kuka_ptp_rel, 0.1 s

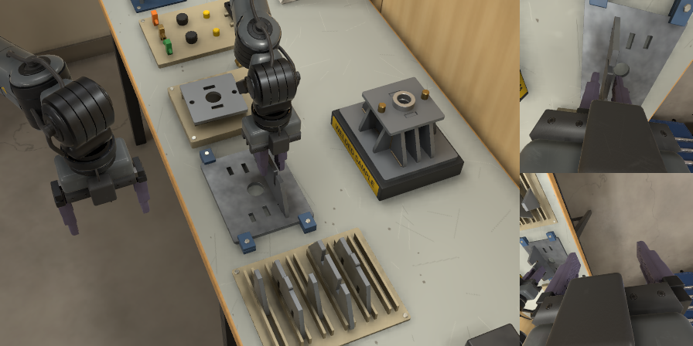R joints -6 4 -25 112 3 -105 23, 355 -102 246, 0 0 -100, 0 -100 0, 94. L joints -31 2 -8 101 6 -70 2, 221 209 64, 0 0 -100, 0 -100 0, 24. Torso joints 745. Base. Camera 990 -113 1070, -59 23 -78, 37 93 -1

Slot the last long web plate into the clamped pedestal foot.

L: PTP_REL {A1 -0.65, A2 0.42, A3 -0.52, A4 2.09, A5 0.49, A6 -1.40, A7 0.12}
